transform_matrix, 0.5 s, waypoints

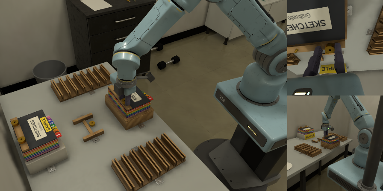R 580 -111 875, 0 0 -100, -26 96 0, 31. Base. Camera 806 508 1507, -32 -67 -67, -92 39 5
matrix: -0.965 -0.264 0.000 0.580 -0.264 0.965 0.000 -0.111 0.000 0.000 -1.000 0.875; gripper: 0.031
base: 0.000 0.000 0.000

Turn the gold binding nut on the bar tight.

matrix: -0.965 -0.263 0.001 0.580 -0.263 0.965 0.000 -0.111 -0.001 0.000 -1.000 0.876; gripper: 0.012
